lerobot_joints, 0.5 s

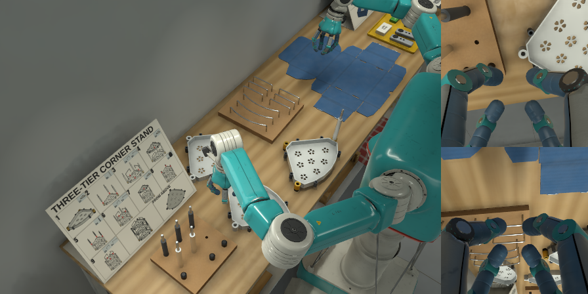R joints 63 77 -44 96 105 -90 -90, 478 -349 200, 6 30 -95, -57 79 22, 25, tips 0 -19 123, 19 0 123, 0 19 123, -19 0 123. L joints 82 84 -70 103 -78 91 -26, 446 394 199, 0 0 -100, 45 -89 0, 34, tips 0 24 123, 23 0 123, 0 -24 123, -24 0 123. Torso joints 401. Camera 81 1000 1268, 34 -53 -77, -85 -53 0
{"right_j1.pos": 63.3, "right_j2.pos": 76.6, "right_j3.pos": -44.0, "right_j4.pos": 95.9, "right_j5.pos": 105.1, "right_j6.pos": -89.8, "right_j7.pos": -89.7, "right_grip.pos": 20, "right_thumb_x.pos": 0.0, "right_thumb_y.pos": -19.5, "right_thumb_z.pos": 123.2, "right_index_x.pos": 19.1, "right_index_y.pos": 0.0, "right_index_z.pos": 123.0, "right_middle_x.pos": 0.0, "right_middle_y.pos": 19.1, "right_middle_z.pos": 123.0, "right_ring_x.pos": -19.1, "right_ring_y.pos": 0.0, "right_ring_z.pos": 123.0, "left_j1.pos": 82.4, "left_j2.pos": 84.1, "left_j3.pos": -70.2, "left_j4.pos": 102.7, "left_j5.pos": -77.7, "left_j6.pos": 91.3, "left_j7.pos": -25.9, "left_grip.pos": 27, "left_thumb_x.pos": 0.0, "left_thumb_y.pos": 23.8, "left_thumb_z.pos": 123.2, "left_index_x.pos": 23.3, "left_index_y.pos": 0.0, "left_index_z.pos": 122.9, "left_middle_x.pos": 0.0, "left_middle_y.pos": -23.7, "left_middle_z.pos": 123.1, "left_ring_x.pos": -24.0, "left_ring_y.pos": 0.0, "left_ring_z.pos": 122.8, "t1.pos": 401.1}

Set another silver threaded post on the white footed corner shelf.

{"right_j1.pos": 63.3, "right_j2.pos": 76.6, "right_j3.pos": -44.0, "right_j4.pos": 95.9, "right_j5.pos": 105.0, "right_j6.pos": -89.8, "right_j7.pos": -89.7, "right_grip.pos": 20, "right_thumb_x.pos": 0.0, "right_thumb_y.pos": -19.4, "right_thumb_z.pos": 123.2, "right_index_x.pos": 19.1, "right_index_y.pos": 0.0, "right_index_z.pos": 122.7, "right_middle_x.pos": 0.0, "right_middle_y.pos": 19.1, "right_middle_z.pos": 122.7, "right_ring_x.pos": -19.1, "right_ring_y.pos": 0.0, "right_ring_z.pos": 122.7, "left_j1.pos": 82.1, "left_j2.pos": 84.6, "left_j3.pos": -70.4, "left_j4.pos": 101.2, "left_j5.pos": -78.1, "left_j6.pos": 91.3, "left_j7.pos": -23.1, "left_grip.pos": 27, "left_thumb_x.pos": 0.0, "left_thumb_y.pos": 23.6, "left_thumb_z.pos": 123.2, "left_index_x.pos": 22.9, "left_index_y.pos": 0.0, "left_index_z.pos": 122.7, "left_middle_x.pos": 0.0, "left_middle_y.pos": -23.4, "left_middle_z.pos": 122.9, "left_ring_x.pos": -24.4, "left_ring_y.pos": 0.0, "left_ring_z.pos": 122.9, "t1.pos": 401.1}
